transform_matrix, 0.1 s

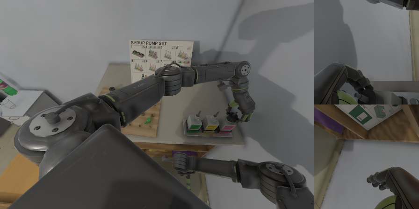R 241 -77 686, -36 -56 -75, 91 -4 -40, 96, tips 15 -12 123, 21 106 124, 4 106 125, -13 107 122, -28 104 102. L 532 -71 936, -1 -1 -100, 35 94 -2, 31, tips 15 -23 125, 24 -70 126, 6 -68 125, -10 -41 57, -22 -41 52. Base. Head 37 53. Camera 83 45 1418, 47 36 -80, 61 -79 0
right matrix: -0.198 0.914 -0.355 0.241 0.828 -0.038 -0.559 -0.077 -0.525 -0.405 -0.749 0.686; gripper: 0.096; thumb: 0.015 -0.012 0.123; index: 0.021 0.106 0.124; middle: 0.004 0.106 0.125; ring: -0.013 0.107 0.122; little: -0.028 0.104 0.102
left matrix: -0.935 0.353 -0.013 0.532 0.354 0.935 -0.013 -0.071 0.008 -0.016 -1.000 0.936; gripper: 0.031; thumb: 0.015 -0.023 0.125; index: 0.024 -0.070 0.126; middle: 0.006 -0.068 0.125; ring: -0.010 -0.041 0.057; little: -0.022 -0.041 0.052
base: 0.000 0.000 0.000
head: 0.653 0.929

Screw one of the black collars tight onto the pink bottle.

right matrix: -0.198 0.914 -0.355 0.241 0.828 -0.038 -0.560 -0.077 -0.525 -0.405 -0.749 0.686
left matrix: -0.920 0.392 -0.015 0.532 0.392 0.920 -0.008 -0.072 0.011 -0.013 -1.000 0.937; gripper: 0.016; thumb: 0.015 -0.037 0.121; index: 0.023 -0.061 0.124; middle: 0.006 -0.062 0.123; ring: -0.011 -0.042 0.056; little: -0.021 -0.041 0.051
